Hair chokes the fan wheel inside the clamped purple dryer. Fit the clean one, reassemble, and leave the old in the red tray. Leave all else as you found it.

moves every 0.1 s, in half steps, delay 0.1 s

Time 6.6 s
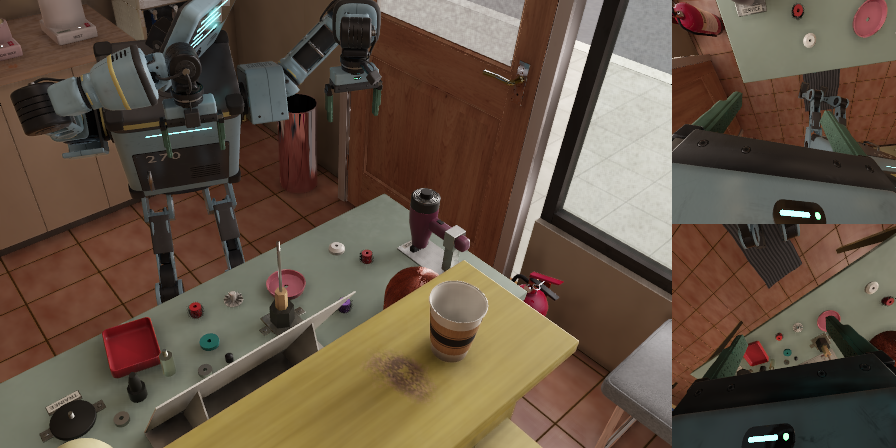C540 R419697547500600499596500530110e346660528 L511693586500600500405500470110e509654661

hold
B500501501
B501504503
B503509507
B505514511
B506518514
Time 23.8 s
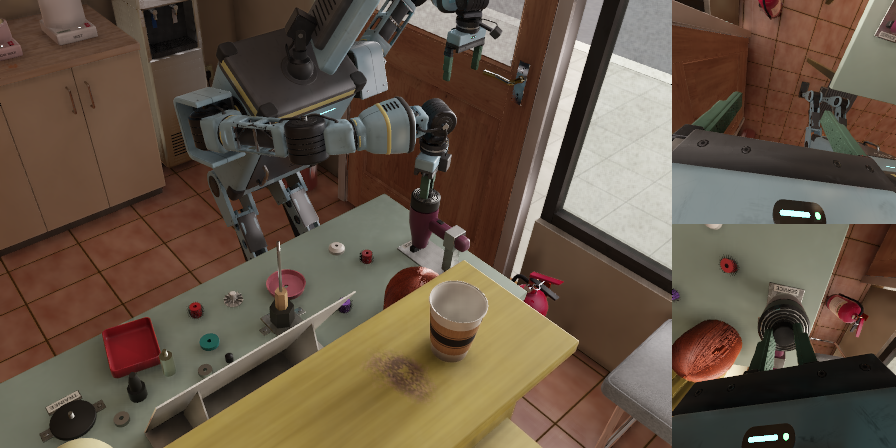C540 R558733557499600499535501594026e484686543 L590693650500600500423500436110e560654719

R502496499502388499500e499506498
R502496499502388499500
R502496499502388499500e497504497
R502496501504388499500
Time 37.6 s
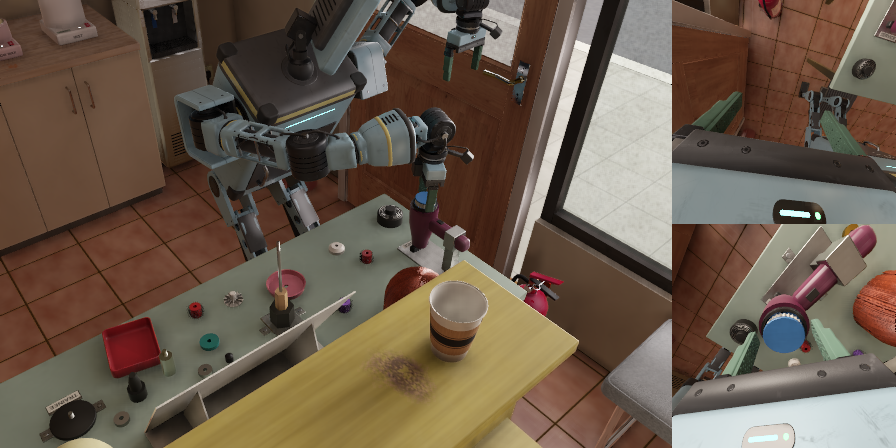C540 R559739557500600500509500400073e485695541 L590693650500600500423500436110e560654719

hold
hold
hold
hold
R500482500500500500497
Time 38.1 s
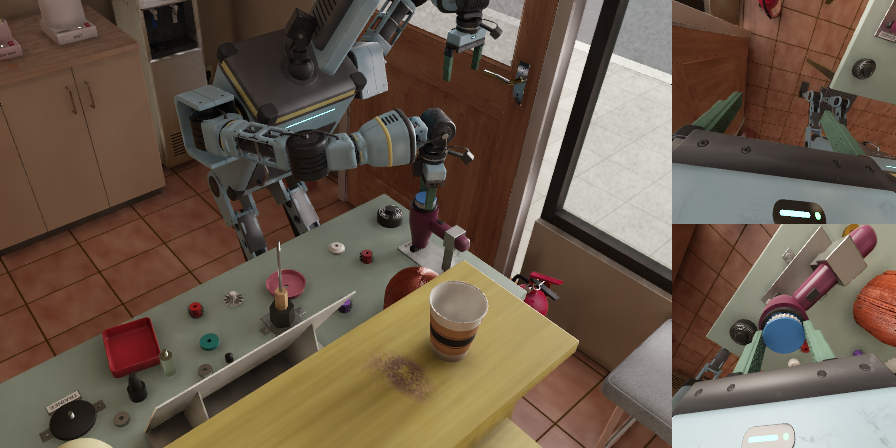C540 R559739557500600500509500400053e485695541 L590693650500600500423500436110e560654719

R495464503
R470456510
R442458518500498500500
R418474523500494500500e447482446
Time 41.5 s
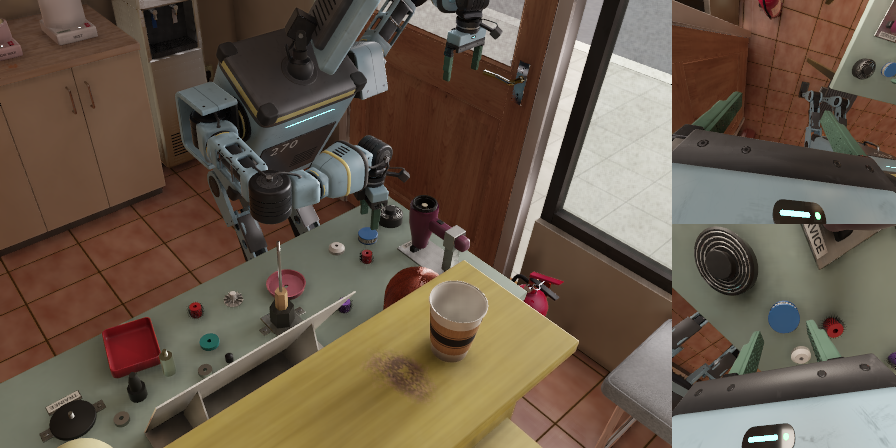C540 R524762568500600500534500406060e463710521 L590693650500600500423500436110e560654719

R507396498500508500500e508442509
R518400495502510501497e512442514
R541416488502512501500
R565434478500512500497
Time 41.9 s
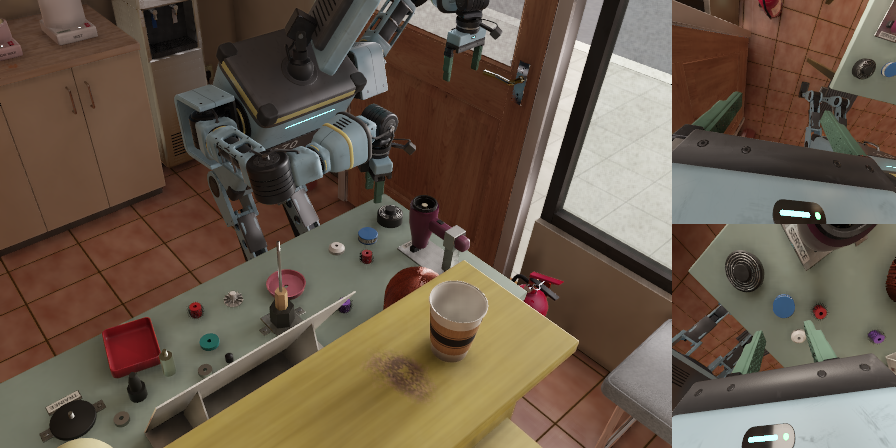C540 R527740567500600501528500404054e464697522 L590693650500600500423500436110e560655719

R585460474500510500500
R594482472500510500497
R592498472498512499500
R584506471498512499497
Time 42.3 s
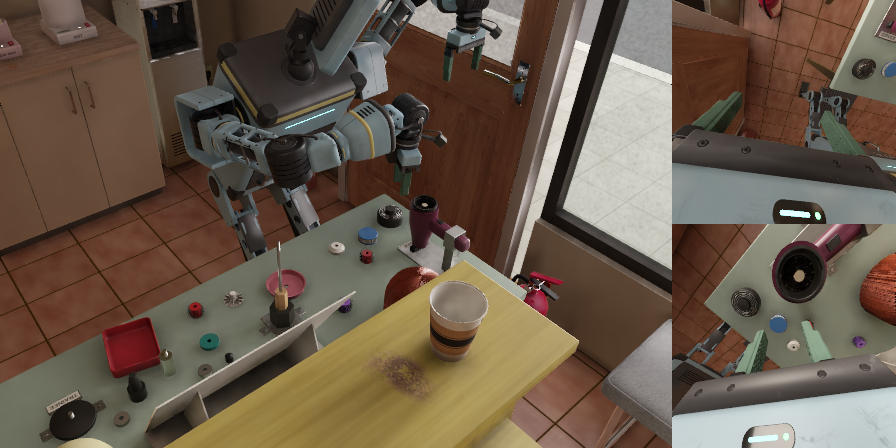C540 R545732562500600501520501402048e474692530 L590693650500600500423500436110e560655719

R568516477498510499500
R549526484498510499497e529508534
R528530490499510498500e516510515
R512526495499506498497e506508502
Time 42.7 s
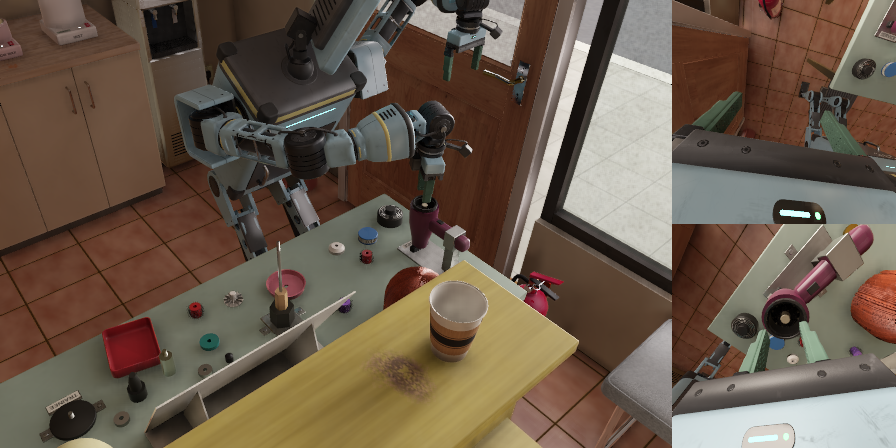C540 R558736558499600500511500401042e484693541 L590693650500600500423500436110e560654719

R502516499500504500500
R502502501500502500497
hold
R500502500500500500497
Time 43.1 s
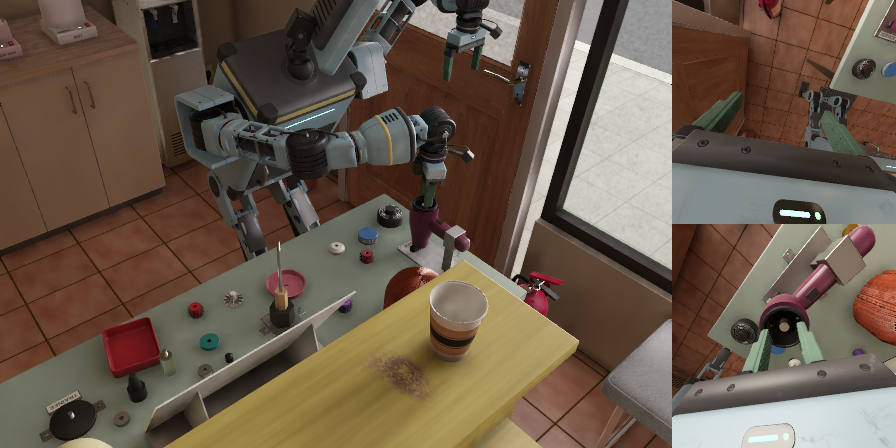C540 R559738557500600500509500400036e485694541 L590693650500600500423500436110e560654719

hold
R499500498500500500497
hold
R500500500500500500497
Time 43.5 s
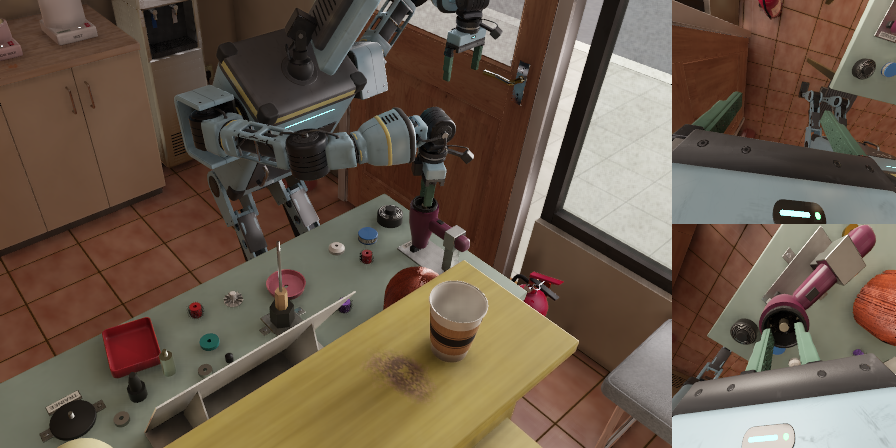C540 R559739557500600500509500400030e484694541 L590693650500600500423500436110e560654719

R500500500500500500489
R500510500
R500524500
R500532500
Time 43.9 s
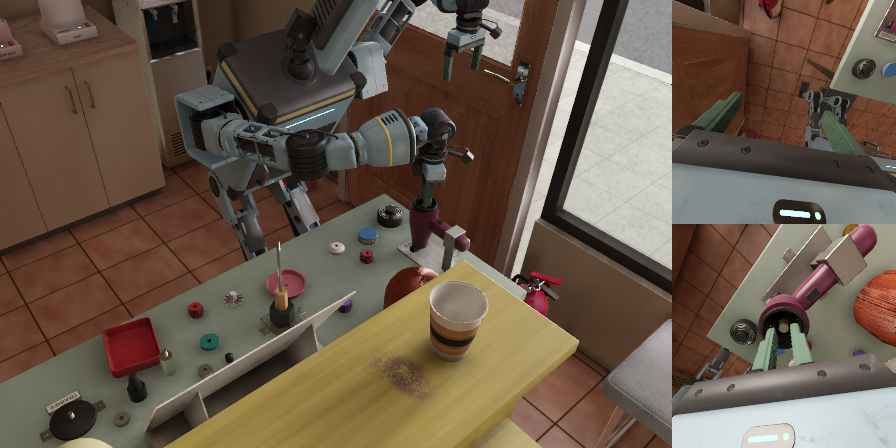C540 R559740557500600500509500400019e484694541 L590693650500600500423500436110e560654719

R500530500
R500524500
R500518500
R500512500
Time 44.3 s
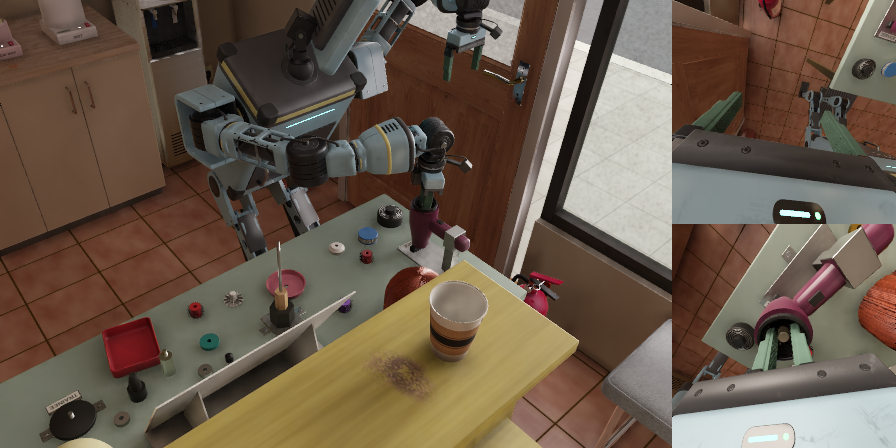C540 R559746557500600500509500400019e484698540 L590693650500600500423500436110e560654719

hold
R500508500500500500500
hold
R500508500500500500480
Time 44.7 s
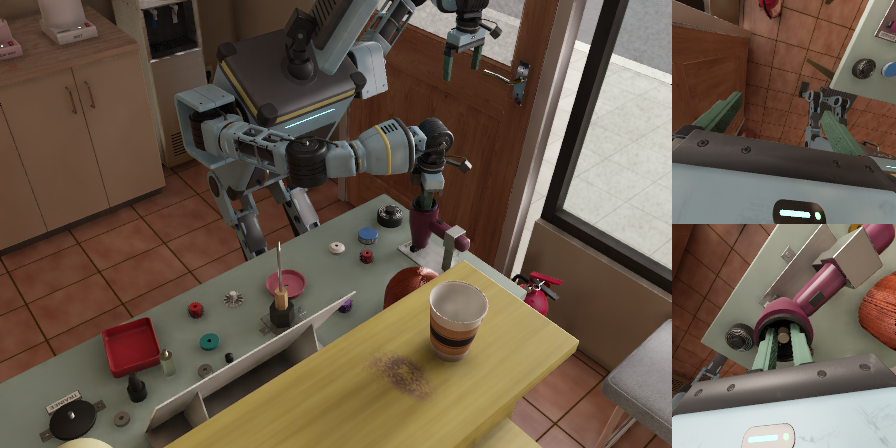C540 R559746557500600500509500400019e484698540 L590693650500600500423500436110e560654719

hold
hold
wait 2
R500500500
R498490499
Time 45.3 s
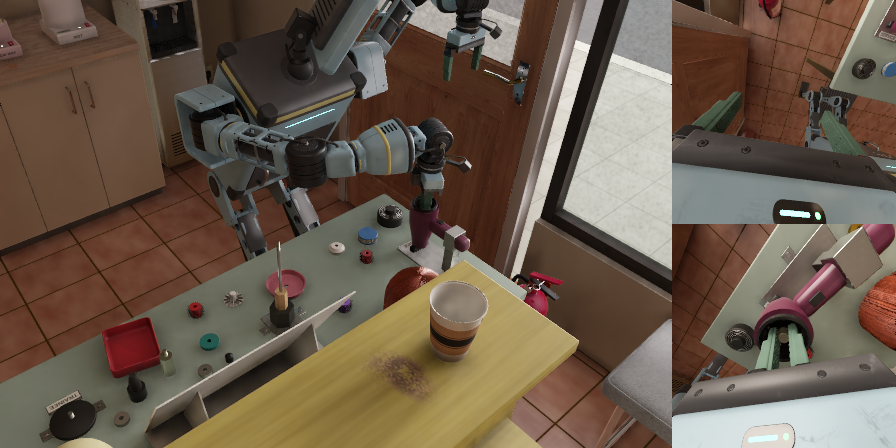C540 R559746557501600500509500400014e484698540 L590693650500600500423500436110e560654719

R498480501
R498470501
R498468501
R498466501
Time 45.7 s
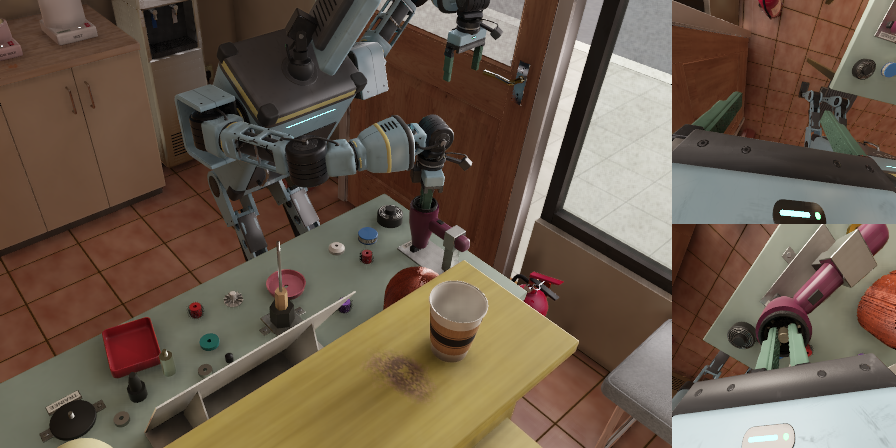C540 R559743557501600500509500400014e484697540 L590693650500600500423500436110e560654719

R498466501
R498468501
R499472502
R500480500e504484507
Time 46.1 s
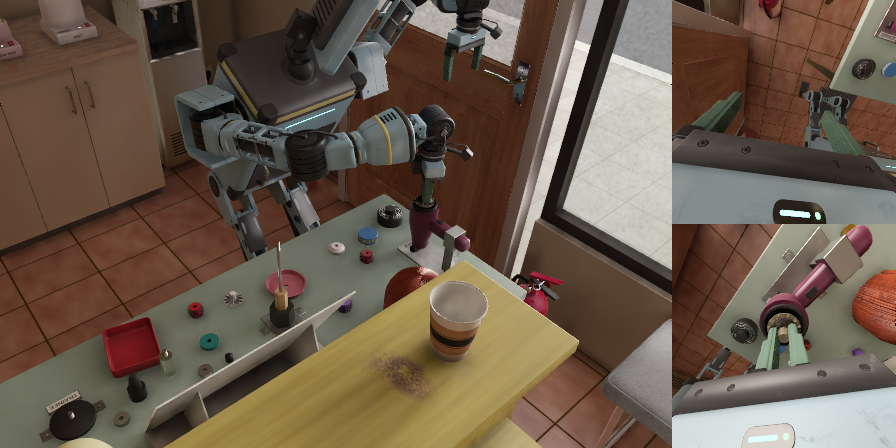C540 R558737557501600500509500400014e484694540 L590693650500600500423500436110e560654719

R501488498e503484505
R501486498
R501482498
R502480501
